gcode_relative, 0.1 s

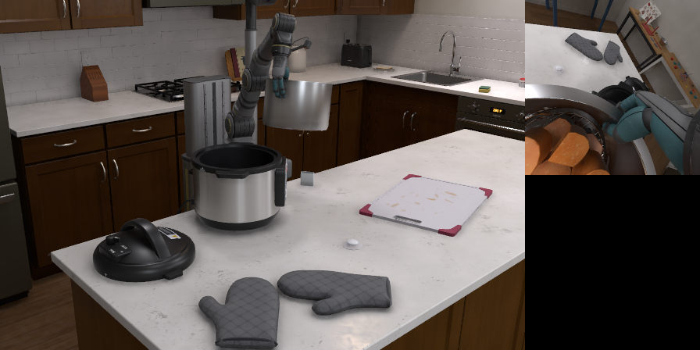R 474 -146 401, -8 30 -95, 37 -87 -31, 2, tips 15 37 102, 18 51 107, 2 52 109. Base. Camera 1818 -1392 753, -72 62 -33, 65 76 0

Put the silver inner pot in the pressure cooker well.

G91 G1 X0.0 Y0.0 Z0.0 A0.0 B0.0 C0.0 S0.0
M100 (base) 0.6 -31.0 0.0
